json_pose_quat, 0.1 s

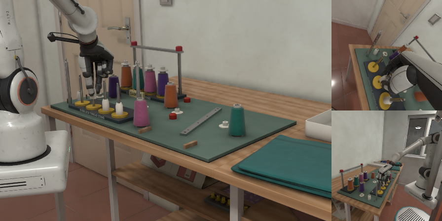R 267 426 97, 0 -1 -100, 27 96 -1, 13, tips 22 50 176, 34 85 178, 8 83 177, -14 61 79, -31 59 72. Base. Camera 281 -1173 466, 15 95 -28, 99 -17 -3
{"arm": {"position": [0.267, 0.426, 0.097], "rotation": [0.002, -0.135, -0.991, 0.004], "gripper": 0.013, "thumb": [0.022, 0.050, 0.176], "index": [0.034, 0.085, 0.178], "middle": [0.008, 0.083, 0.177], "ring": [-0.014, 0.061, 0.079], "little": [-0.031, 0.059, 0.072]}, "base": [0.000, 0.000, 0.000]}

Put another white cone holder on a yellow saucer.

{"arm": {"position": [0.267, 0.426, 0.075], "rotation": [0.001, -0.136, -0.991, 0.002], "gripper": 0.000, "thumb": [0.024, 0.062, 0.173], "index": [0.032, 0.077, 0.176], "middle": [0.009, 0.077, 0.175], "little": [-0.030, 0.059, 0.073]}}
